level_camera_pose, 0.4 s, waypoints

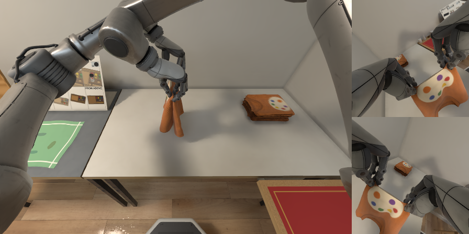R -9 288 389, 1 99 15, 100 -3 9, 1, tips 17 40 135, 27 54 136, 7 59 136, -11 52 132. L -8 290 515, 2 99 -15, -100 3 8, 0, tips 17 -40 135, 26 -55 136, 6 -58 135, -11 -52 131. Base. Head 0 46. Camera 559, 0 72 69, 100 0 0
R498572347501599515600497509001t500500500i500500500m500500500r500500500 L498572379502599485400503508000t500500500i500500500m500500500r500500500 B500500500 E500500

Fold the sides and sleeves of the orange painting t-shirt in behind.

R498566347502599514600497509000t502520493i496489495m499494497 L498566379503599486400504508000t502481493i496512495m500506497r500498500 B499500500
